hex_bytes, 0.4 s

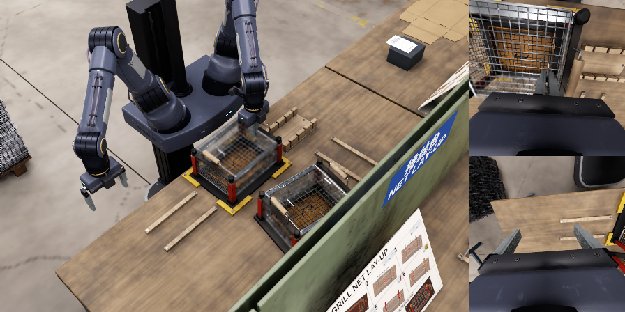R -429 1211 932, 0 100 0, 70 0 72, 110. L 21 1271 1242, -1 100 0, 69 0 72, 4. Base. Camera 1430, -3 75 66, 100 4 0

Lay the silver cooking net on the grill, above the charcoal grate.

8008008008008008000007FE7F886780A80C800FEE800800800
